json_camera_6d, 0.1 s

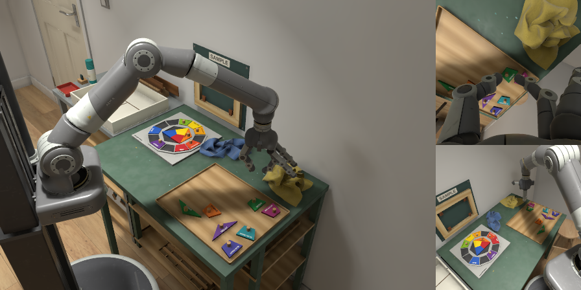R 148 81 1348, 0 80 59, 98 12 -16, 24, tips 0 -24 176, 30 125 157, 0 22 178, -30 124 157. Camera 1009, 2 -80 -60
{"arm": {"position": [0.148, 0.081, 1.348], "rotation": [0.197, -0.582, 0.789, 0.980, 0.119, -0.157], "gripper": 0.024, "thumb": [0.000, -0.024, 0.176], "index": [0.030, 0.125, 0.157], "middle": [0.000, 0.022, 0.178], "ring": [-0.030, 0.124, 0.157]}}

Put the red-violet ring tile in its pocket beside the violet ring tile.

{"arm": {"position": [0.179, 0.122, 1.315], "rotation": [0.214, -0.584, 0.783, 0.977, 0.123, -0.175], "gripper": 0.024, "thumb": [0.000, -0.024, 0.175], "index": [0.030, 0.125, 0.157], "middle": [0.000, 0.022, 0.178], "ring": [-0.030, 0.125, 0.156]}}
